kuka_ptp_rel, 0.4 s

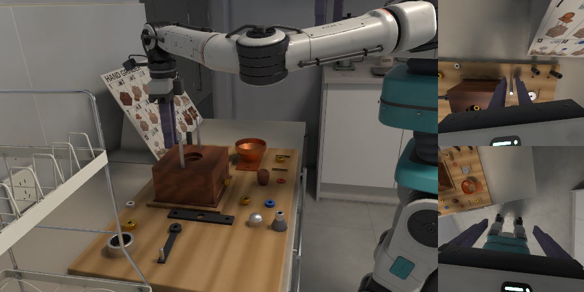R joints 128 13 -84 99 -51 97 -89, 305 7 347, 0 0 -100, 0 -100 0, 128. L joints 77 50 -69 66 78 -96 -136, 553 418 101, 0 0 -100, 51 -86 0, 24. Torso joints 395. Base. Camera -36 998 415, 56 -74 -38, -81 -58 -5

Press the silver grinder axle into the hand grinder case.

L: GRIP(0.0)
